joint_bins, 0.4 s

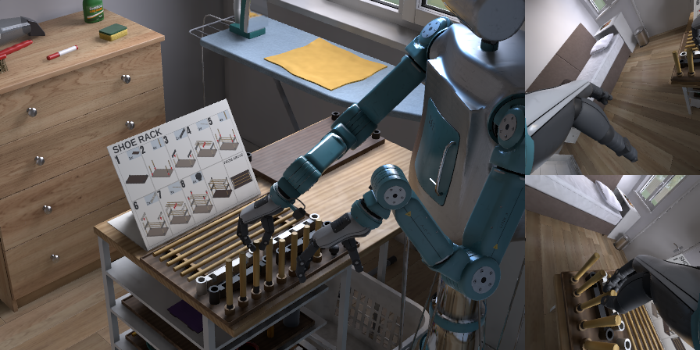R joints 46 -1 -58 69 2 -82 70, 540 -12 167, 0 0 -100, 96 -28 0, 7, tips 15 33 124, 24 53 125, 7 58 126. L joints 23 19 7 124 21 -108 6, 443 311 324, 0 0 -100, -100 0 0, 96, tips 15 12 123, 21 -106 124, 4 -106 125. Torso joints 480. Base. Camera 811 1601 1362, -15 -84 -52, -98 17 0

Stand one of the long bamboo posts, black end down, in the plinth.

135 147 135 159 140 105 123 0 128 128 128 128 128 128 128 128 128 128 128 128 128 128 128 128 255 128 128 128 128 128 128 128 128 128 128 128 128 128
